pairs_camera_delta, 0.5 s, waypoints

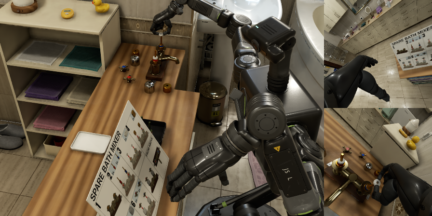R -6 -367 1835, -2 77 63, -100 -3 1, 8, tips 19 30 107, 19 62 108, 7 45 63, -10 43 56, -22 42 51. L 79 164 783, -2 77 64, 99 -9 14, 96, tips 15 12 123, 21 -106 124, 4 -106 125, -13 -107 122, -28 -104 102. Base. Camera 1838, 2 -77 -64

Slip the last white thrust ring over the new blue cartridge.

R: position x=+1 y=+6 z=+7 grip=-8 thumb thumb_x=+0 thumb_y=+11 thumb_z=-5 index index_x=+1 index_y=-12 index_z=-7 middle middle_x=+0 middle_y=+0 middle_z=+0 ring ring_x=+0 ring_y=+0 ring_z=+0 little little_x=+0 little_y=+0 little_z=+0 | base forward=+0 left=+0 turn_left=+0.0
